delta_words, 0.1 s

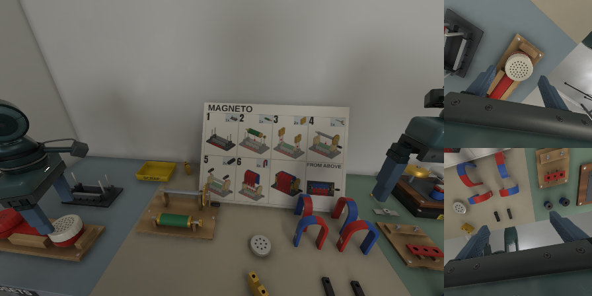R 314 202 211, 0 100 0, 99 0 -12, 110. L -357 310 276, 0 100 1, 25 1 -97, 78. Base. Camera 1233, 0 49 87, 100 0 0

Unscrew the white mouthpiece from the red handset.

R right 0 L right 0 tipaway 0 B500500500
